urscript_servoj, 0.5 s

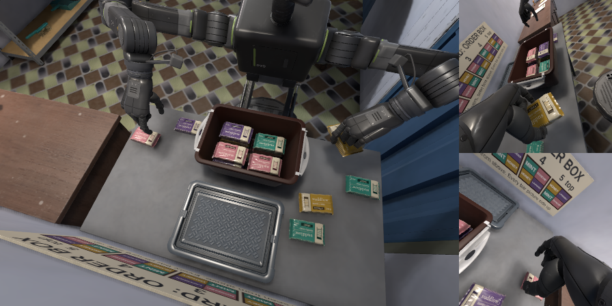R joints 150 64 -105 114 88 -83 53, 515 -287 163, -5 0 -100, 100 -8 -5, 38, tips 15 10 125, 15 83 125, 6 43 74, -10 41 66, -21 39 59. L joints 139 76 -91 118 121 -78 -14, 422 259 147, -3 2 -100, -49 87 3, 34, tips 15 -13 125, 14 -80 125, 7 -45 63, -10 -41 57, -21 -40 52. Torso joints 102. Base. Camera 782 39 666, -40 -15 -90, -27 96 -4
servoj([2.6168, 1.1152, -1.8314, 1.9856, 1.5446, -1.4563, 0.9280]) # right
rq_move(153) # right
set_thumb([0.015, 0.010, 0.125]) # right
set_index([0.015, 0.083, 0.125]) # right
set_middle([0.006, 0.043, 0.074]) # right
set_ring([-0.010, 0.041, 0.066]) # right
set_little([-0.021, 0.039, 0.059]) # right
servoj([2.4240, 1.3327, -1.5967, 2.0536, 2.1049, -1.3600, -0.2465]) # left
rq_move(163) # left
set_thumb([0.015, -0.013, 0.125]) # left
set_index([0.014, -0.080, 0.125]) # left
set_middle([0.007, -0.045, 0.063]) # left
set_ring([-0.010, -0.041, 0.057]) # left
set_little([-0.021, -0.040, 0.052]) # left
set_torso([0.102])
set_base([0.000, 0.000, 0.0000])

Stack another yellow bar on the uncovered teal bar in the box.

servoj([2.4922, 1.3922, -1.8852, 2.0096, 1.4037, -1.3332, 0.7192]) # right
rq_move(152) # right
set_index([0.015, 0.082, 0.125]) # right
servoj([2.3197, 0.9764, -1.5028, 1.7814, 2.4104, -1.5296, -0.8644]) # left
rq_move(204) # left
set_thumb([0.016, -0.040, 0.119]) # left
set_index([0.017, -0.052, 0.119]) # left
set_ring([-0.010, -0.042, 0.056]) # left
set_little([-0.022, -0.042, 0.051]) # left
set_base([0.000, 0.000, -0.0003])
